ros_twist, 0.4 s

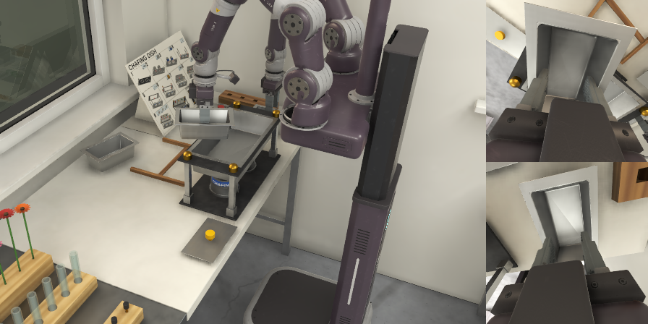R 334 -354 876, -1 1 -100, -3 -100 -1, 44. L 378 146 1056, 1 1 -100, 46 -89 -1, 58. Base. Camera -263 1431 1861, 31 -77 -55, -92 -39 4

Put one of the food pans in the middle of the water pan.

right_twist: {linear: {x: 0.000, y: -0.001, z: 0.000}, angular: {x: 0.00, y: 0.00, z: 0.00}}
right_gripper: {position: 0.044}
left_twist: {linear: {x: -0.097, y: -0.214, z: -0.052}, angular: {x: 0.01, y: 0.00, z: -0.86}}
left_gripper: {position: 0.061}
cmd_vel: {linear: {x: 0.000, y: 0.000}, angular: {z: 0.000}}
